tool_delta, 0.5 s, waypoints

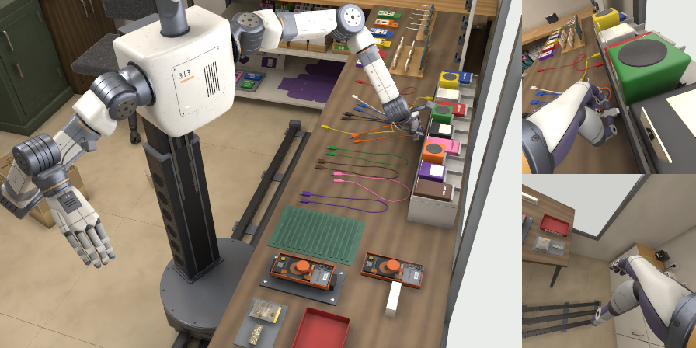R -418 865 782, 0 100 0, 67 0 -74, 96, tips 15 -12 123, 21 106 124, 4 106 125, -13 107 122, -28 104 102. L 482 1210 1529, 35 93 -10, -27 0 -96, 4, tips 16 -33 107, 19 -59 108, 7 -45 63, -10 -43 56, -22 -41 51. Base. Camera 1237, -4 66 75, 100 6 0

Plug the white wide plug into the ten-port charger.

R501501500500500500500 L512502504500500498496t504479488i503521485m500500500r500500500l500500500 B500500500
